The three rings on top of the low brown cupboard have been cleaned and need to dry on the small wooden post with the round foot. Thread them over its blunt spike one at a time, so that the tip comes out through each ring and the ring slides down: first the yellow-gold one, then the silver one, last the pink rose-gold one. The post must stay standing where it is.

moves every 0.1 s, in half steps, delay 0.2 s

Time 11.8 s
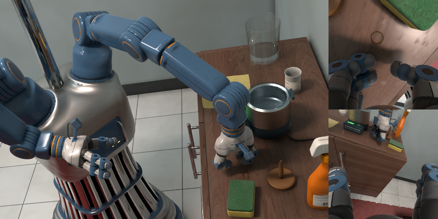C540 R424701448594532494503473404114t500428616i515570617m485570617e343612448 L508726451497600498410497456020t500522608i515480609m485480609e455652503

hold
L500488498
L503472497501502496500
L513468489505510479500
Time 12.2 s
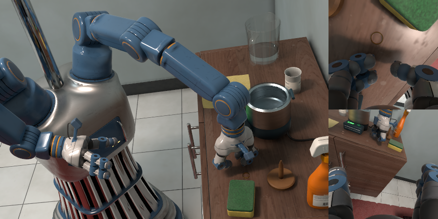C540 R424701448594532494503473404114t500428616i515570617m485570617e343612448 L508725451497600498410496456020t500522608i515480609m485480609e455651503

L524474479510518461500
L533480473515524448500
L537490474520526443500
L532508477518522451500
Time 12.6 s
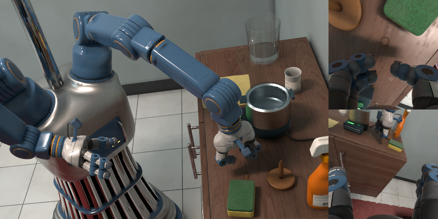C540 R424701448594532494503473404114t500428616i515570617m485570617e343612448 L513718448523597504408523468020t500522608i515480609m485480609e448648499

L523524481515516465500
L513530489509508482500
L503528495
L500520498
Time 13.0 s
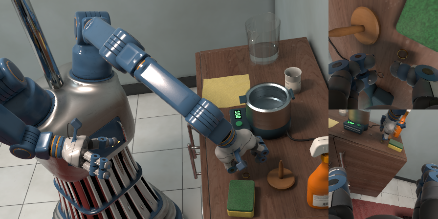C540 R424701448594532494503473404114t500428616i515570617m485570617e343612448 L518721444548587510415549483020t500522608i515480609m485480609e441654494

hold
hold
hold
L501504496500502498500
L499508494
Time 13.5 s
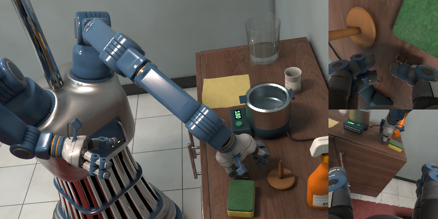C540 R424701448594532494503473404114t500428616i515570617m485570617e343612448 L518723445549587510415550483020t500522608i515480609m485480609e441655493

L500510492
L502512492
L501514494
L499512494
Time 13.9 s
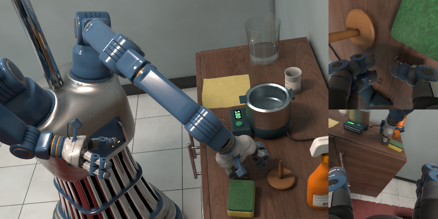C540 R424701448594532494503473404114t500428616i515570617m485570617e343612448 L518724444549586510415550484020t500522608i515480609m485480609e442657493

L499510496
L500512498
L500512498
L500516498
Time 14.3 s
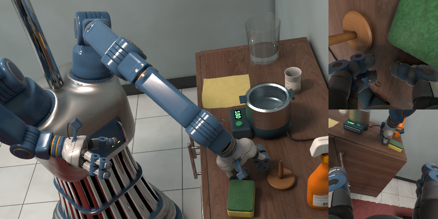C540 R424701448594532494503473404114t500428616i515570617m485570617e343612448 L518726443549586510415550484020t500522608i515480609m485480609e442659493

L500518498
L502502499
Lt500503502
hold
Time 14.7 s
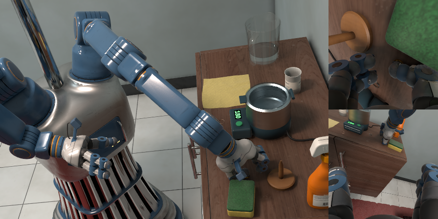C540 R424701448594532494503473404114t500428616i515570617m485570617e343612448 L518726443549587509415550484018t500520606i515480609m485480609e442659493

hold
hold
hold
hold
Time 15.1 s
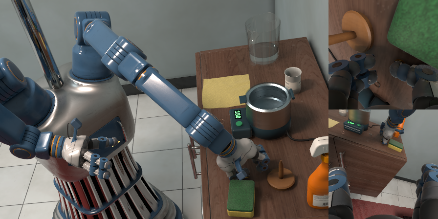C540 R424701448594532494503473404114t500428616i515570617m485570617e343612448 L518726443549586510415550484019t500521608i515480609m485480609e442659493

hold
Lt500501501
L499506498
L498508500
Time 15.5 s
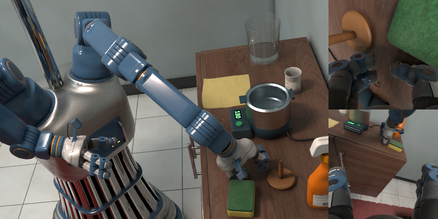C540 R424701448594532494503473404114t500428616i515570617m485570617e343612448 L518726443549586510415550484019t500521608i515480609m485480609e442659493

L495508503
L492508506
L492508506
hold
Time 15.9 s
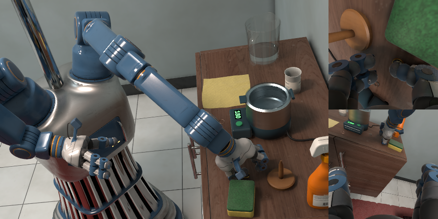C540 R424701448594532494503473404114t500428616i515570617m485570617e343612448 L517726444549587509415550483018t500521607i515480609m485480609e440656493

L498508500t500503502
hold
Lt500504502
L500506498
L500500498
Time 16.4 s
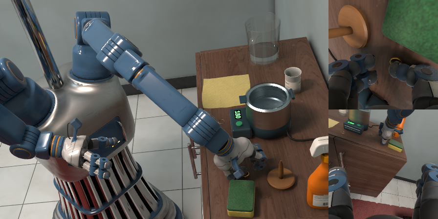C540 R424701448594532494503473404114t500428616i515570617m485570617e343612448 L517726445549586509415550483018t500520607i515480609m485480609e440655493

L499494498498500501500t500504502
L499492498493498502500
L499492498484496504500t500501500
L498498500473494510500t500498499
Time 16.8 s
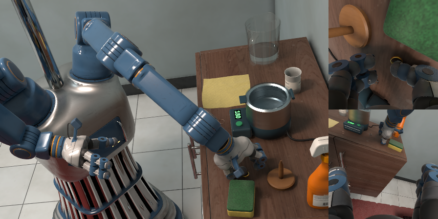C540 R424701448594532494503473404114t500428616i515570617m485570617e343612448 L517725445548587508415549482022t500524609i515480609m485480609e439653493

L500502500465490518500
L500506502457488522500
L500506502459490523500
L498506501466490520500
